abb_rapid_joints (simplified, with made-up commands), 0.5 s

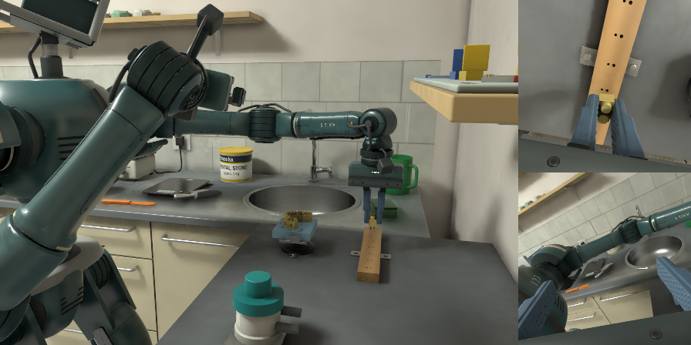R joints 60 31 -24 102 -47 77 -25, 387 -60 365, -32 95 -7, 93 29 -23, 110. L joints 85 32 -77 53 -99 95 -63, 609 289 75, 0 -1 -100, -99 -10 0, 15. Torso joints 405. Base. Camera 722 -662 384, -36 91 -22, 93 37 -1
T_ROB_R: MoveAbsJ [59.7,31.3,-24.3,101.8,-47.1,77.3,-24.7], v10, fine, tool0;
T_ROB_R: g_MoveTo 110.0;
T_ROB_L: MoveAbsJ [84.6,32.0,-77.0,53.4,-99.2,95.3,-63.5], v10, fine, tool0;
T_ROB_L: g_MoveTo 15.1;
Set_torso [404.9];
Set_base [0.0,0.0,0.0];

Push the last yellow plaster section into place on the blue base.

T_ROB_L: MoveAbsJ [86.0,37.7,-74.7,70.2,-97.2,101.1,-28.5], v150, fine, tool0;
T_ROB_L: g_MoveTo 0.0;
Set_base [0.0,-0.2,0.0];
